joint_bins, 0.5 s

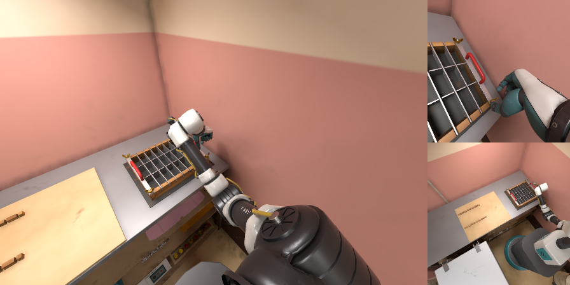R joints 32 20 96 -13 -106 49, 505 -435 146, 0 0 -100, 46 -89 0, 16, tips 15 25 124, 15 69 125, 6 43 74, -10 40 66, -22 39 59. Torso joints 358. Base. Head -45 38. Camera 65 -66 630, 53 -56 -64, -71 -70 2

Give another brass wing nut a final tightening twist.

128 129 129 129 128 128 43 128 128 128 128 128 128 128 128 128 128 128 128 128 128 128 128 130 129 177 128 128
